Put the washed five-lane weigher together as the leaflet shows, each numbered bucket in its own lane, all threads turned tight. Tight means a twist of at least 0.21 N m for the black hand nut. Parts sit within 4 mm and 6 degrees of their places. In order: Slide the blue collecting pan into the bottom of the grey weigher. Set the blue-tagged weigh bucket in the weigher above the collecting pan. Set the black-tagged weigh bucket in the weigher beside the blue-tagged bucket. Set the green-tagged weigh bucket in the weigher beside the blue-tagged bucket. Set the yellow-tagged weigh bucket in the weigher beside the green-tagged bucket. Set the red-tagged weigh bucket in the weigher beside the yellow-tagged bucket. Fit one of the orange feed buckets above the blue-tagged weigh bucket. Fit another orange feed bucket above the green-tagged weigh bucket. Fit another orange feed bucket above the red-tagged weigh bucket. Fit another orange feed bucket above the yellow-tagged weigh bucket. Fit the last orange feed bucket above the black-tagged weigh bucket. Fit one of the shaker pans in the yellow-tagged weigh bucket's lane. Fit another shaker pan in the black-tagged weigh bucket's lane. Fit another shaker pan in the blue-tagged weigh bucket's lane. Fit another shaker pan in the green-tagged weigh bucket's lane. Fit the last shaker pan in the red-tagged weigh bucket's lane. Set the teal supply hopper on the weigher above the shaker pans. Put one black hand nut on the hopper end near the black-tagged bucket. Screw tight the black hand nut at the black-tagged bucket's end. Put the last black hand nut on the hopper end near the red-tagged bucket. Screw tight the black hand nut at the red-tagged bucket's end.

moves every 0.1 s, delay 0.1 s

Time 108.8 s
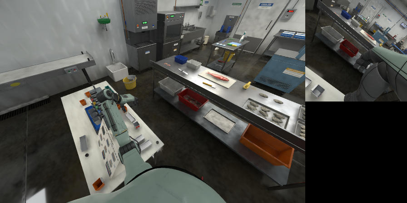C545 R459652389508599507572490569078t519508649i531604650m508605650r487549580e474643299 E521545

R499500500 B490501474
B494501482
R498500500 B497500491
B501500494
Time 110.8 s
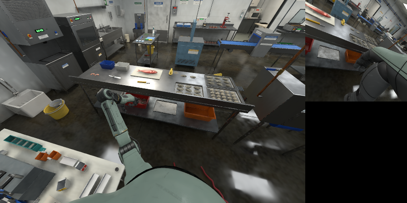C545 R459652389508599507572490569078t519508649i531604650m508605650r487549580e472643296 E521545

B529498453
R499499498 B525498459
B521499467
R499499498 B517499476
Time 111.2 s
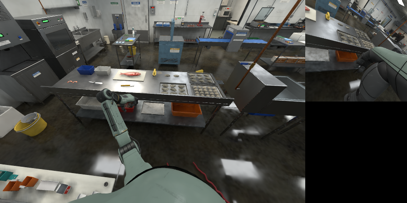C545 R459652389507600507572490569078t519508649i531604650m508605650r487549580e473643297 E521545

B512499482
R498500499 B506499490
B502499499
B503499505
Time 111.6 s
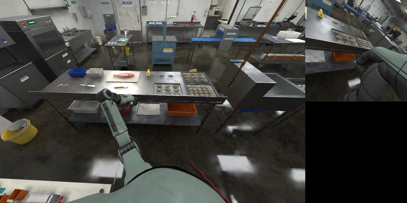C545 R459653388507600506572490569078t519508649i531604650m508605650r487549580e474643298 E521545

B507499509
B511499515
B514500521
R500501502500500500500 B518500526
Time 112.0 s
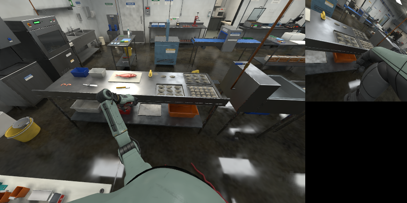C545 R459652389508599507572490569078t519508649i531604650m508605650r487549580e475643298 E521545

B522500530
B525500536
R500500500 B528501541
B531501546
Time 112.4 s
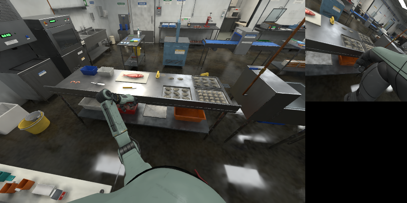C545 R458652389508599507572489569078t519508649i531604650m508605650r487549580e475643298 E521545

B535501549
B538502553
B540502557
R499500500 B542502559
